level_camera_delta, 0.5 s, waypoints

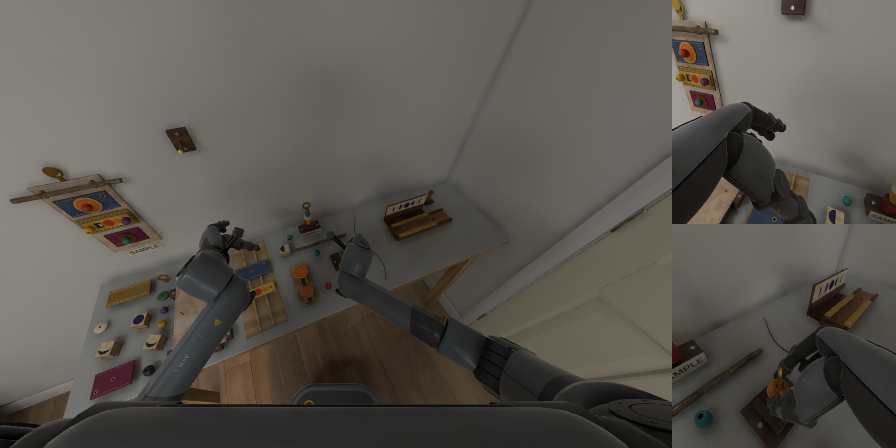R 33 660 437, -42 86 27, 68 10 73, 10, tips 17 27 123, 25 62 125, 6 45 63, -14 43 56. L -267 495 370, 27 76 59, 84 11 -52, 96, tips 17 13 122, 29 -106 123, 6 -107 125, -18 -107 121. Base. Head 0 50. Camera 729, 0 77 64, 100 0 0

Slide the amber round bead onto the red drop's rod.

R501510500500499500490t503511497i499489497m500500500r500500500 L500500500500500500500t500500500m500508500r500504500 B500500500 E501499
